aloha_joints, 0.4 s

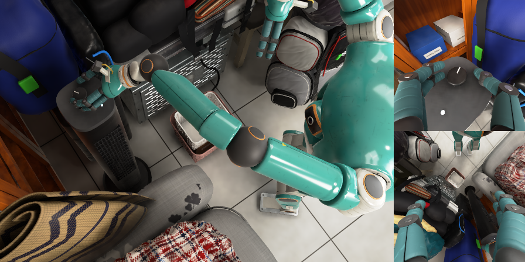R joints 147 59 -71 89 133 -115 -14, 358 -104 1286, 0 0 -100, 1 100 0, 126, tips 0 -75 146, 12 74 147, -12 74 147. L joints 131 27 -116 48 -106 53 -25, 811 90 1123, 84 22 -49, 14 -97 -20, 55, tips 0 37 146, 12 -35 146, -12 -36 147. Torso joints 438. Camera 478 483 2214, 1 -30 -95, -98 -18 5
[2.286, 0.473, -2.017, 0.835, -1.850, 0.918, -0.428, 0.44, 0.000, 0.037, 0.146, 0.012, -0.035, 0.146, -0.012, -0.036, 0.147, 2.559, 1.027, -1.231, 1.557, 2.320, -2.014, -0.241, 1.00, 0.000, -0.075, 0.146, 0.012, 0.074, 0.147, -0.012, 0.074, 0.147, 0.438]

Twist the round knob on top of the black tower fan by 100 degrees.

[2.285, 0.473, -2.017, 0.837, -1.852, 0.917, -0.425, 0.42, 0.000, 0.034, 0.146, 0.012, -0.033, 0.147, -0.012, -0.033, 0.147, 2.559, 1.027, -1.231, 1.557, 2.320, -2.014, -0.241, 1.00, 0.000, -0.075, 0.146, 0.012, 0.074, 0.147, -0.012, 0.074, 0.147, 0.438]
